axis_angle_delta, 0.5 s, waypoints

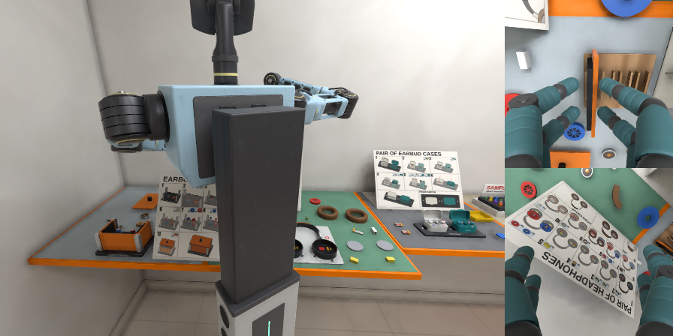R 332 -361 380, 0 0 -100, 0 100 0, 112, tips 19 -66 131, 19 66 131, -19 66 131, -19 -66 131. L 454 -37 109, 0 0 -100, -82 57 0, 20, tips 19 19 131, 19 -18 131, -19 -18 131, -19 18 131. Base. Camera -513 275 590, 79 -50 -35, -53 -85 0

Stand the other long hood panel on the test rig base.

right position: 0.0 -0.1 0.0; index: 0.0 0.0 0.0
left position: -0.3 0.2 -3.3; rotation: 0.14 0.13 -0.98 0.5; gripper: 1.9; index: 0.0 0.0 0.0; middle: 0.0 0.1 0.0; ring: 0.0 0.0 0.0
base: 0.0 0.0 0.0
